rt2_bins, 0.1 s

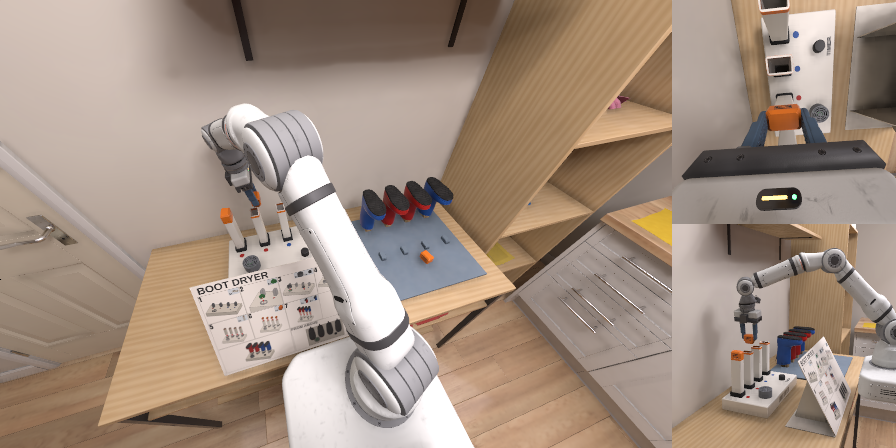R 647 218 288, 0 -15 -99, -100 0 0, 45. Base. Head -17 47. Camera 0 127 792, 65 -20 -73, -29 -96 0

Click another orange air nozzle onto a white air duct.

0 128 132 122 128 128 128 181 128 128 128 128 128
